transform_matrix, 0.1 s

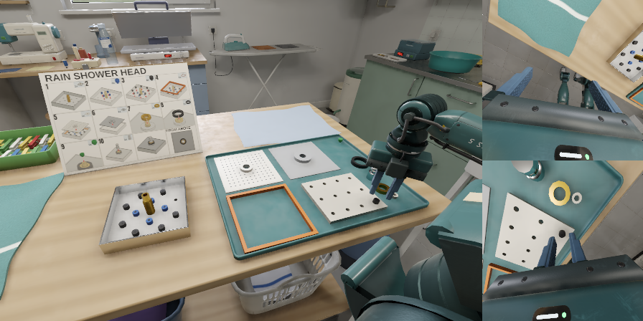R 240 -564 55, 0 -1 -100, -91 -42 0, 25. L 481 244 254, 0 0 -100, 0 -100 0, 110. Base. Head -35 36. Camera 101 -50 442, 67 -46 -59, -57 -82 0
right matrix: 0.422 -0.907 0.003 0.240 -0.906 -0.422 -0.011 -0.564 0.011 0.002 -1.000 0.055; gripper: 0.025
left matrix: 1.000 0.001 0.000 0.481 0.001 -1.000 0.000 0.244 0.000 0.000 -1.000 0.254; gripper: 0.110
base: 0.000 0.000 0.000
head: -0.602 0.626

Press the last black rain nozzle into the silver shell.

right matrix: 0.422 -0.907 0.002 0.241 -0.907 -0.422 -0.011 -0.564 0.011 0.002 -1.000 0.037
left matrix: 1.000 0.001 0.000 0.480 0.001 -1.000 0.000 0.244 0.000 0.000 -1.000 0.253
